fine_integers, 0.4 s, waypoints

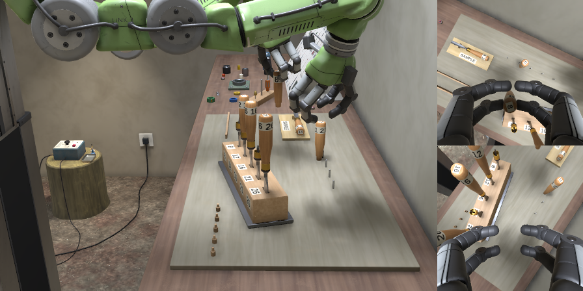R 595 -17 202, -20 28 -94, 81 58 0, 32, tips 18 -24 131, 18 24 130, -18 24 130, -18 -24 131. L 546 209 223, 33 14 -94, 41 -91 1, 3, tips 18 13 127, 18 -6 126, -18 -16 131, -18 16 131. Base. Camera 472 -992 535, -7 92 -38, 100 6 -3
59485,-1720,20159,-12873,-25069,-2274,3159,1842,-2394,13063,1842,2365,13048,-1842,2415,13036,-1842,-2427,13059,54601,20867,22285,-29574,-6383,-5447,298,1841,1334,12741,1842,-564,12624,-1842,-1589,13050,-1842,1613,13059,0,0,0

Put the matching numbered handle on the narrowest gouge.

59425,-1718,20130,-12905,-25104,-2235,3134,1842,-2344,13071,1842,2389,13057,-1842,2478,13028,-1842,-2419,13067,53496,20539,23230,-29521,-6542,-5291,263,1840,1397,12813,1842,-493,12584,-1842,-576,12553,-1842,587,12560,-6,-1,0
